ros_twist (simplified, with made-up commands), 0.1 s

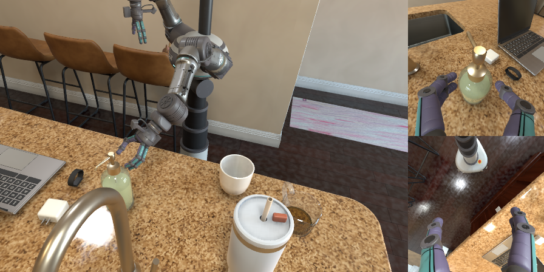R 273 40 1211, 0 0 -100, 0 100 0, 83, tips 0 -50 96, 8 49 97, -8 49 97. L 470 479 1074, 81 10 -58, 12 -99 0, 49, tips 0 31 96, 8 -30 97, -8 -30 97. Camera 578 1016 1568, -42 -67 -62, -87 49 6

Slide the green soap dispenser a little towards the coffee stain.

right_twist: {linear: {x: 0.000, y: 0.000, z: 0.000}, angular: {x: 0.00, y: 0.00, z: 0.00}}
right_gripper: {position: 0.083}
right_thumb: {thumb_x: 0.000, thumb_y: 0.000, thumb_z: 0.000}
right_index: {index_x: 0.000, index_y: 0.000, index_z: 0.000}
right_middle: {middle_x: 0.000, middle_y: 0.000, middle_z: 0.000}
left_twist: {linear: {x: 0.072, y: 0.006, z: -0.035}, angular: {x: 0.00, y: 0.00, z: 0.00}}
left_gripper: {position: 0.050}
left_thumb: {thumb_x: 0.000, thumb_y: 0.000, thumb_z: 0.000}
left_index: {index_x: 0.000, index_y: 0.000, index_z: 0.000}
left_middle: {middle_x: 0.000, middle_y: 0.000, middle_z: 0.000}
